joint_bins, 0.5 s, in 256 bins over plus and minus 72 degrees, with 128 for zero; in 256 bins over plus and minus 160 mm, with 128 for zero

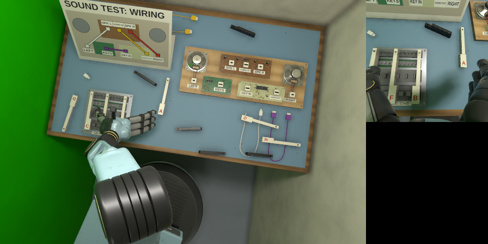R joints -5 33 40 143 55 -41 52, 506 286 85, 56 12 -82, 23 -97 2, 152, tips 0 -117 159, 30 118 160, 0 118 161, -30 119 160. Torso joints 541. Base. Camera 500 14 1205, 6 3 -100, 39 -92 -1

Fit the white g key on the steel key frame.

130 128 127 128 124 128 129 255 128 139 136 128 121 133 128 121 132 128 120 132 128 128 128 128
